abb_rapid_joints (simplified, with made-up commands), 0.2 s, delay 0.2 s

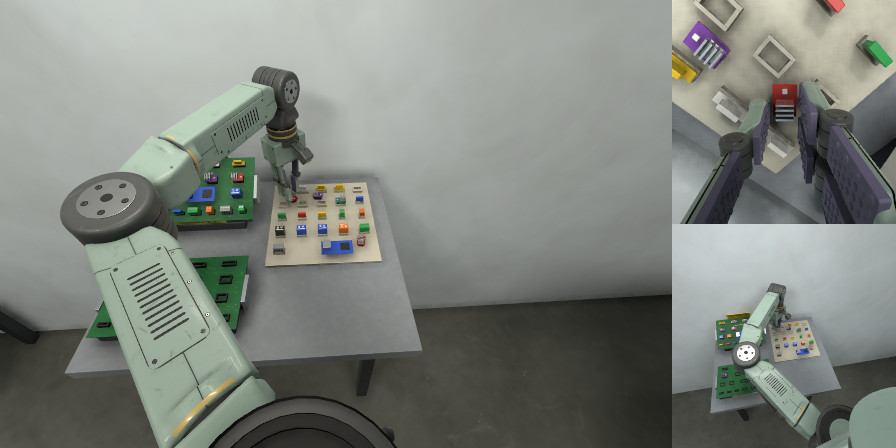R joints -32 97 88 75 83 94 106, 830 -67 47, 0 0 -100, -50 86 0, 20. Torso joints 619. Base. Camera 233 -21 530, 67 -18 -72, -26 -96 0
MoveAbsJ [-31.6,97.5,88.1,75.1,83.1,93.9,105.9], v10, fine, tool0;
g_MoveTo 20.4;
Set_torso [619.0];
Set_base [0.0,0.0,0.0];

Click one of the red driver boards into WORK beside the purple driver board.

MoveAbsJ [-31.7,97.0,88.5,75.3,83.5,93.4,105.9], v10, fine, tool0;
g_MoveTo 0.4;
Set_base [-0.1,0.2,0.0];
